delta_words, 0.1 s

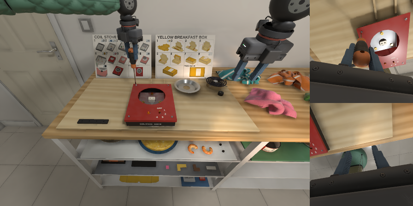R 306 211 377, 0 99 14, 100 0 -2, 50. L -113 230 620, 0 100 1, 87 0 -50, 32. Base. Camera 476, 0 66 75, 100 0 0

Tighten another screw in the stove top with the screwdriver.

R right 0 L right 0 ccw 30 close 9 B500500500
